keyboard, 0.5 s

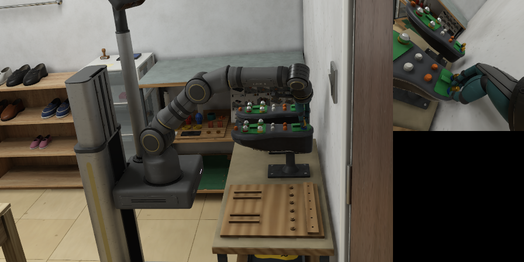R 292 591 1433, 0 100 0, 41 0 91, 11, tips 12 26 104, 20 48 105, 5 50 105. Base. Camera 790, -4 38 92, 99 11 0

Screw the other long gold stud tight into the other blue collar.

> d2 f5 w2 x11
